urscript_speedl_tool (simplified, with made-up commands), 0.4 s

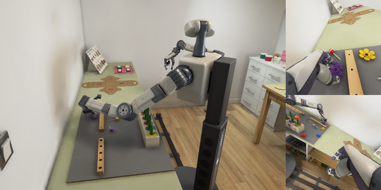R 230 530 1752, 3 98 -20, -99 0 -16, 17, tips 15 24 125, 15 70 125, 6 43 74, -10 40 66, -21 39 60. L -359 780 1366, 27 94 21, 52 4 -85, 28, tips 15 -14 125, 15 -71 125, 6 -44 71, -10 -40 63, -21 -39 57. Base. Camera 806, 0 41 91, 100 -1 0

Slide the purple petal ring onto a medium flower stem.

right: speedl(in_tool([0.000, 0.000, 0.000, 0.00, 0.00, 0.00]), a=5)
right: rq_move(208)
right: set_thumb([0.000, 0.000, 0.000])
right: set_index([0.000, 0.000, 0.000])
right: set_middle([0.000, 0.000, 0.000])
right: set_ring([0.000, 0.000, 0.000])
right: set_little([0.000, 0.000, 0.000])
left: speedl(in_tool([0.049, 0.011, -0.093, -0.06, 0.00, 0.13]), a=5)
left: rq_move(221)
left: set_thumb([0.000, 0.000, 0.000])
left: set_index([0.001, 0.003, 0.001])
left: set_middle([0.000, 0.000, -0.010])
left: set_ring([0.000, 0.000, -0.009])
left: set_little([-0.001, -0.002, -0.006])
set_base([0.000, 0.000, 0.000])
